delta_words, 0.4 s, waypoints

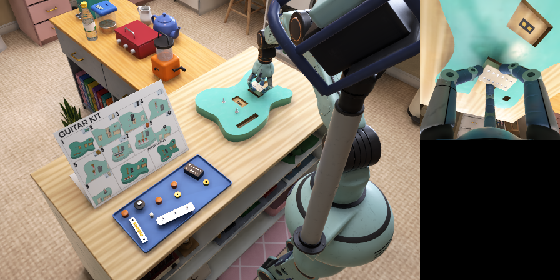R 233 1027 1256, -1 100 3, -65 -3 76, 36, tips 0 -22 145, 24 15 146, -24 14 146. Base. Camera 1105, 1 74 68, 100 -1 0

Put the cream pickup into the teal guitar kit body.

R left 4 down 8 tipaway 3 ccw 1 close 15t500514494i474490487m527490487 B499500500
